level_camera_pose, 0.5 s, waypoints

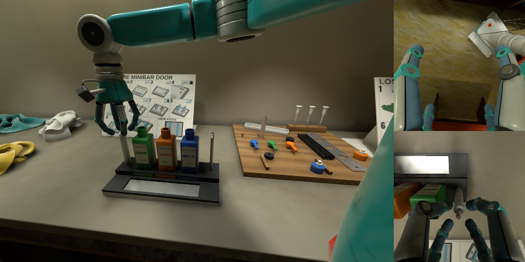R -204 158 386, 0 100 0, -62 0 79, 32, tips 0 -23 123, 23 0 123, 0 22 123, -23 0 123. L -403 -118 -118, 0 100 0, 70 0 71, 126, tips 0 73 123, 73 0 123, 0 -73 123, -73 0 123. Base. Head -46 23. Camera 1106, 0 39 92, 100 0 0
R449540346500600500438500579032t500500500i500500500m500500500r500500500 L399471221500600500570500571126t500500500i500500500m500500500r500500500 B500500500 E500500

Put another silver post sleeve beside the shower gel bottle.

R462525352500600500438500579036t500498500i502500500m500503500r498500500 E501500
